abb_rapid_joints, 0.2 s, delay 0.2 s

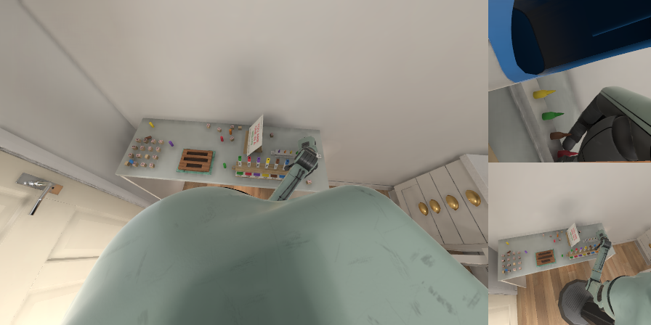R joints 73 7 104 9 -58 -55, 275 -571 32, -21 -54 -81, 87 -48 10, 2, tips 19 41 149, 21 72 150, 8 53 89, -13 48 80. Torso joints 665. Base. Head -33 62. Camera 84 -35 775, 39 -25 -88, -54 -84 0
MoveAbsJ [72.5,7.2,103.9,8.6,-57.9,-54.9], vmax, fine, tool0;
g_MoveTo 1.7;
Set_thumb [19.1,41.3,149.1];
Set_index [21.2,71.6,150.0];
Set_middle [8.0,52.6,89.3];
Set_ring [-13.2,48.3,79.5];
Set_torso [664.5];
Set_base [0.0,0.0,0.0];
Set_head [-33.0,62.1];

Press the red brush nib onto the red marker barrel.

MoveAbsJ [72.6,7.1,103.8,8.7,-57.6,-55.0], vmax, fine, tool0;
g_MoveTo 0.0;
Set_thumb [19.9,49.0,146.3];
Set_index [22.5,65.3,148.2];
Set_middle [8.0,52.6,86.3];
Set_ring [-13.2,49.3,76.5];
